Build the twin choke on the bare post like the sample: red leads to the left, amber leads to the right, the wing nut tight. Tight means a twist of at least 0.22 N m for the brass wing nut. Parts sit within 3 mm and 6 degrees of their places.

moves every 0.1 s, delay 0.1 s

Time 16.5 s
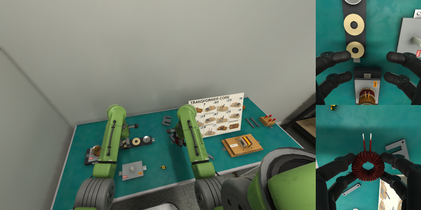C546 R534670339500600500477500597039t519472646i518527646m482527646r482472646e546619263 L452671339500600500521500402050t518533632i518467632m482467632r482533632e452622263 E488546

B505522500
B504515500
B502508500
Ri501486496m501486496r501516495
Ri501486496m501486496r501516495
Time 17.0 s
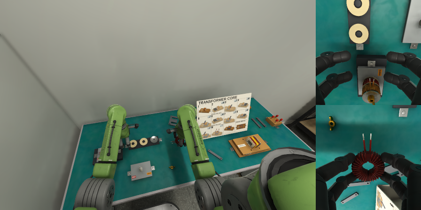C546 R534670338500600500477500597039t519472646i518527646m482527646r482472646e546619263 L452671339500600500521500402050t518533632i518467632m482467632r482533632e452622263 E488546

Ri501486496m501486496r501516495
Ri501486496m501486496r501516495
Ri501486496m501486496r501516495
Ri501486496m501486496r501516495
Rt499511496i501486496m501486496r501515495
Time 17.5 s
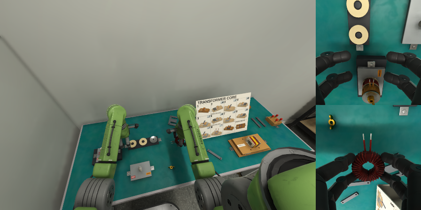C546 R534670339499600500477500597039t519472646i518527646m482527646r482472646e544619263 L452671339499600500521500402050t518533632i518467632m482467632r482533632e450622263 E488546

Ri501486496m501486496r501515495
Rt499510497i501485496m501486496r501515496
Ri501485496m501485496r501515496
Ri501485496m501485496r501515496 L502505501
Ri501485496m501485496r501515496 L504516505
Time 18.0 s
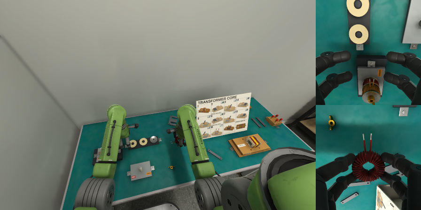C546 R534670339500600500477500597039t518473646i518528646m482528646r482473646e545619263 L452671339500600500521500402050t518533632i518467632m482467632r482533632e451622263 E488546

Ri501485496m501485496r501515496 L506526509
Ri501485496m501485496r501515496 L509534512
Ri501485496m501485496r501515496 L510534512
Ri501485496m501485496r501515496 L508528509
Ri501485496m501485496r501515496 L506518506
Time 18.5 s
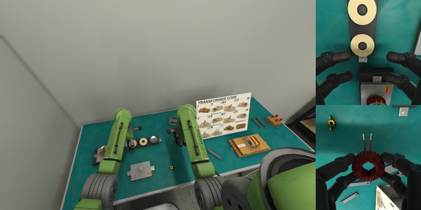C546 R534670339500600500477500597039t518473646i518528646m482528646r482472646e545619263 L456685344499600499521499402050t518533632i518467632m482467632r482533632e452626267 E488546

Ri501485496m501485496r501515496 L503508502
Ri501485496m501485496r501515496
Ri501485496m501485496r501515496
Ri501485496m501485496r501515496
Ri501485496m501485496r501515496 L499505500t500499499i500501499m500501499r500499499
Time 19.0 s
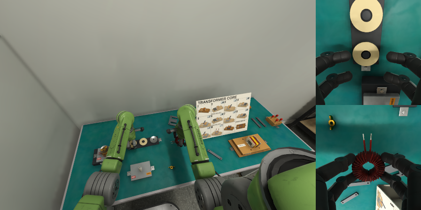C546 R534670338500600500477500597039t518473646i518528646m482528646r482472646e545619263 L457690346499600500521500402050t518533632i518467632m482467632r482533632e453627269 E488546

Ri501485496m501485496r501515496 L497516501
Ri501485496m501485496r501515496 L497521501t500499499
Ri501485496m501485496r501515496 L498519501
Ri501485496m501485496r501515496 L499515500
Ri501485496m501485496r501515496 L500511499
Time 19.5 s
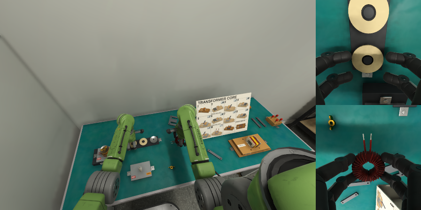C546 R534670338500600500477500597039t518473646i518528646m482528646r482472646e545619263 L456698347500600499521499402048t518532631i518468631m482468631r482532631e452629270 E488546

Ri501485496m501485496r501515496 L500507498
Ri501485496m501485496r501515496
Ri501485496m501485496r501515496
Ri501485496m501485496r501515496
Ri501485496m501485496r501515496 L500500499
Ri501485496m501485496r501515496 Lt500496500i500505500m500505500r500495500
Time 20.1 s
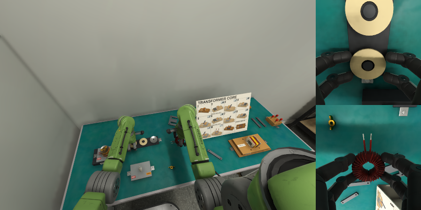C546 R534670338500600500477500597039t518473646i518528646m482528646r482472646e545619263 L456701347500600500521500402048t518532631i518468631m482468631r482532631e452629270 E488546

Ri501485496m501485496r501515496 L500500499
Ri501485496m501485496r501515496 L500500499i500505500m500505500
Ri501485496m501485496r501515496 Lt500498499i500501499m500501499r500499499
Ri501485496m501485496r501515496 Lt500495498i500505498m500504498r500495498
Ri501485496m501485496r501515496 Lt500493498i500509497m500508497r500491497
Ri501485496m501485496r501515496 L500492498t500492497i500511496m500511496r500489496
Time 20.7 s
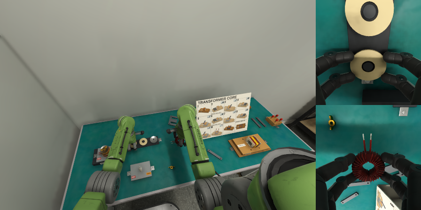C546 R534670338500600500477500597039t518473646i518528646m482528646r482472646e545619263 L456702347500600500521500402040t518528630i518472630m482472630r482528630e452629270 E488546

Ri501485496m501485496r501515496 L500480498t500495499i500508498m500508498r500493498
Ri501485496m501485496r501515496 L501467493t500498499i500503499m500504499r500496499
Ri501485496m501485496r501515496 L504458485
Ri501485496m501485496r501515497 L507461473
Ri501485496m501485496r501515497 L510471462e501502468
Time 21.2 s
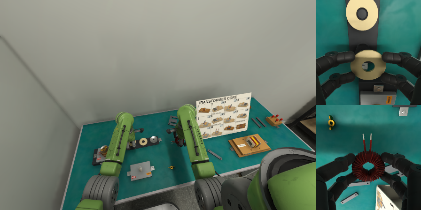C546 R534670338500600500477500597039t518473646i518528646m482528646r482472646e545619262 L457687342500600501521501402037t519526630i518473630m482472631r482528631e452627266 E488546

Ri501485496m501485496r501515496 L512483454e501507462
L513492450
L513498449
L513501449
L512501453
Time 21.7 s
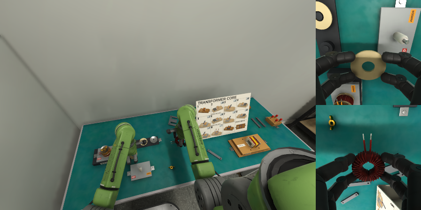C546 R534671339500600500477500597039t518473646i518528646m482528646r482472646e545619263 L464681318499600501521501402037t519526630i518473630m482472631r482528631e452630244 E488546

L510500461
L507500474
L503500488
hold
hold
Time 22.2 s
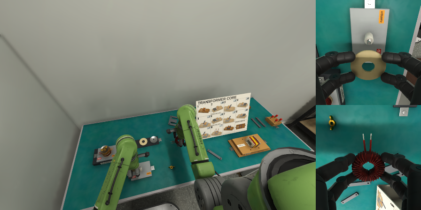C546 R534671339500600500477500597039t518473646i518528646m482528646r482472646e545619264 L468681304499600500521500402037t519526630i518473630m482472631r482528631e450630230 E488546

L500500499
hold
L500500498
L500500498
hold
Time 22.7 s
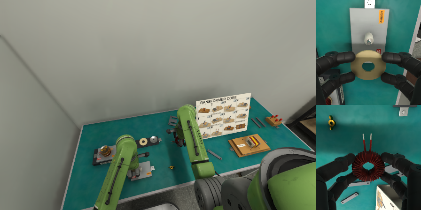C546 R534670339500600500477500597039t518473646i518528646m482528646r482472646e545619263 L468681304500600500521500402037t519526630i518473630m482472631r482528631e450630230 E488546

hold
L500500499
hold
L502500499
L510502500
L517506502
L517510503
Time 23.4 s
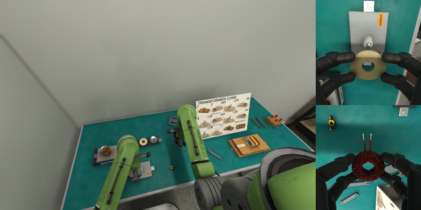C546 R534670339500600500477500597039t518473646i518528646m482528646r482472646e545619263 L471682304500600500521500402037t519526630i518473630m482472631r482528631e450630230 E488546

L512513502i500502500m500506497r500494497
L506515500
L501516499501500499500
L500514499
L499512499
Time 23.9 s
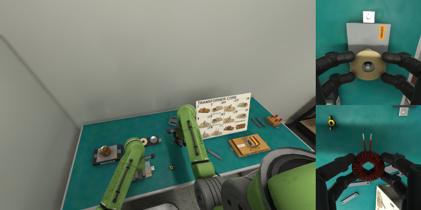C546 R534671339500600500477500597039t518473646i518528646m482528646r482472646e544619263 L475690305500600500521500402037t519526630i518473630m482471630r482528630e451632232 E488546

L500515499
L500519499
L500520499
L500520499
L500516498
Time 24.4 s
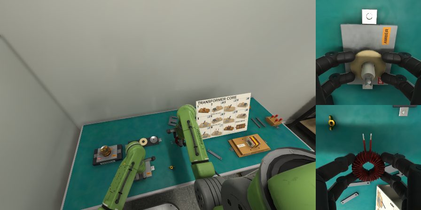C546 R534671339500600500477500597039t518473646i518528646m482528646r482472646e545619263 L475700305500600500521500402037t519526630i518473630m482471630r482528630e451635232 E488546

L499511499
L500505499
hold
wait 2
Lt500499500i500501500m500503499r500497499
Lt500499500i500501500m500501500r500499500
